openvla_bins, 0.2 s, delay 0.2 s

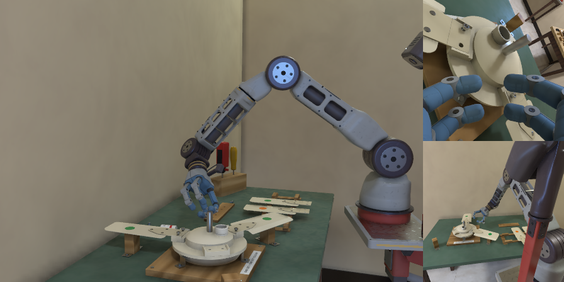R -27 199 1206, 10 64 -76, -54 -60 -58, 21, tips 18 -19 131, 18 19 131, -18 19 131, -18 -19 131. Base. Camera 1264, 0 -99 -13

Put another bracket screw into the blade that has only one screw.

106 128 145 151 71 162 43 128 128 128 128 128 128 128 128 128 128 128 128 128 128 128
